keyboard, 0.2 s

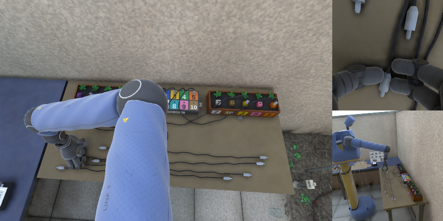R -434 923 156, 1 99 -16, 4 -16 -99, 8, tips 0 -17 158, 15 15 160, -15 14 160. Base. Camera 927, -1 91 41, 100 1 0

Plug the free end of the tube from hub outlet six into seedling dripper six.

> x8 thumb 0 9 -6 index 0 -7 -5 middle 0 -8 -5
